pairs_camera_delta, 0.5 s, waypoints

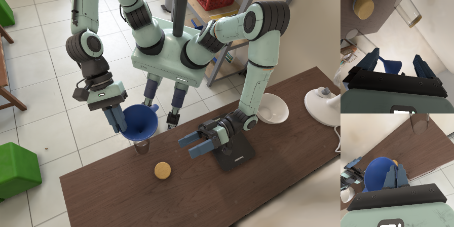R -143 38 534, 28 89 37, -96 26 11, 9. L 56 109 601, -89 41 -19, 26 13 -96, 94. Camera 750, 9 -46 -89

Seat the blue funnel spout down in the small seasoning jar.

R: position x=-1 y=+16 z=+28 rotation rx=-0.4 ry=-2.1 rz=-0.8 grip=-9
